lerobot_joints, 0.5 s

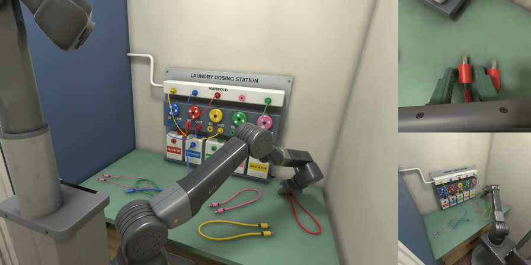R joints 38 70 37 39 68 -89, 691 -397 20, 48 37 -80, 61 -79 0, 30. Torso joints 416. Base. Camera -345 -300 663, 89 31 -35, 34 -94 4
{"j1.pos": 38.3, "j2.pos": 70.0, "j3.pos": 36.6, "j4.pos": 38.9, "j5.pos": 68.1, "j6.pos": -89.2, "grip.pos": 28, "t1.pos": 416.2, "forward.pos": 0.0, "left.pos": 0.0, "turn_left.pos": 0.0}

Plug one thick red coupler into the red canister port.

{"j1.pos": 38.3, "j2.pos": 70.2, "j3.pos": 36.7, "j4.pos": 39.0, "j5.pos": 67.9, "j6.pos": -89.4, "grip.pos": 0, "t1.pos": 416.2, "forward.pos": -0.1, "left.pos": 0.0, "turn_left.pos": 0.0}
